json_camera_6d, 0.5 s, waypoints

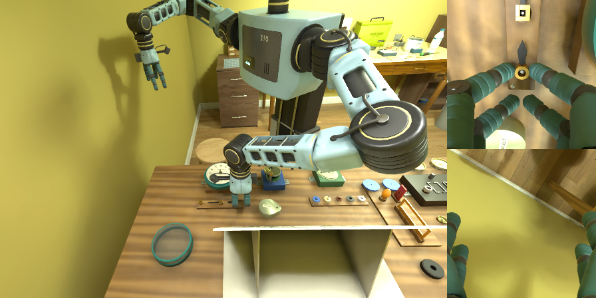R -295 -296 897, 7 77 64, 49 53 -69, 112, tips 19 -66 131, 19 66 131, -19 66 131, -19 -66 131. L 57 171 680, 6 77 64, 2 -64 77, 12, tips 19 14 131, 19 -14 131, -19 -9 131, -19 9 131. Base. Camera 1444, -6 -77 -64
{"right": {"position": [-0.295, -0.296, 0.897], "rotation": [0.868, -0.359, 0.342, 0.491, 0.530, -0.691], "gripper": 0.112, "thumb": [0.019, -0.066, 0.131], "index": [0.019, 0.066, 0.131], "middle": [-0.019, 0.066, 0.131], "ring": [-0.019, -0.066, 0.131]}, "left": {"position": [0.057, 0.171, 0.680], "rotation": [-0.998, 0.036, 0.057, 0.020, -0.641, 0.767], "gripper": 0.012, "thumb": [0.019, 0.014, 0.131], "index": [0.019, -0.014, 0.131], "middle": [-0.019, -0.009, 0.131], "ring": [-0.019, 0.009, 0.131]}, "base": [0.000, 0.000, 0.000]}

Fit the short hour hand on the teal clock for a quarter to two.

{"right": {"position": [-0.295, -0.296, 0.897], "rotation": [0.869, -0.358, 0.343, 0.491, 0.531, -0.691], "gripper": 0.112, "thumb": [0.019, -0.066, 0.131], "index": [0.019, 0.066, 0.131], "middle": [-0.019, 0.066, 0.131], "ring": [-0.019, -0.066, 0.131]}, "left": {"position": [0.057, 0.171, 0.680], "rotation": [-0.998, 0.036, 0.057, 0.020, -0.641, 0.767], "gripper": 0.000, "thumb": [0.019, 0.010, 0.130], "index": [0.019, -0.008, 0.130], "middle": [-0.019, -0.003, 0.129], "ring": [-0.019, 0.003, 0.129]}, "base": [0.000, 0.000, 0.000]}
